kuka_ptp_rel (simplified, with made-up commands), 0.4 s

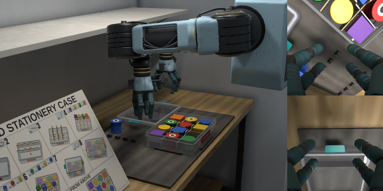R joints 81 41 -99 66 90 -74 -161, 570 -295 91, 0 0 -100, -99 -10 0, 61, tips 19 -39 131, 19 39 131, -19 39 131, -19 -39 131. L joints 84 19 -103 87 88 -82 27, 450 54 106, -9 9 -99, -74 66 12, 38, tips 18 27 131, 19 -27 131, -19 -27 131, -19 27 131. Torso joints 730. Base. Camera -291 1129 580, 54 -79 -30, -83 -56 -1

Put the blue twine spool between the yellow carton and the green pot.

R: PTP_REL {A1 0.88, A2 -0.06, A3 -1.46, A4 0.10, A5 0.94, A6 0.54, A7 0.05}
R: GRIP(61.2)
L: PTP_REL {A1 -1.25, A2 -6.79, A3 0.81, A4 -20.07, A5 2.05, A6 3.34, A7 3.03}
L: GRIP(39.6)
L: SET_thumb({thumb_x 0.0, thumb_y 1.2, thumb_z 0.0})
L: SET_middle({middle_x 0.0, middle_y -1.3, middle_z -0.4})
